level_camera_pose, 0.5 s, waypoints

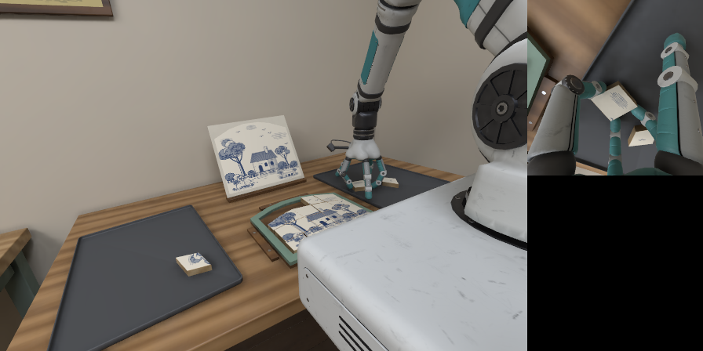R 291 320 741, 0 100 0, 99 0 15, 55, tips 0 -35 146, 100 -33 140, 21 29 146, -21 29 146, -98 -32 141. Base. Camera 341, -3 34 94, 100 9 0
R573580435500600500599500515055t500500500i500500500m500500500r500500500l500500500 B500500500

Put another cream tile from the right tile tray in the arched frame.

R570573434500600500599500516040t500506498i501500499m498496498r503494498l508503504
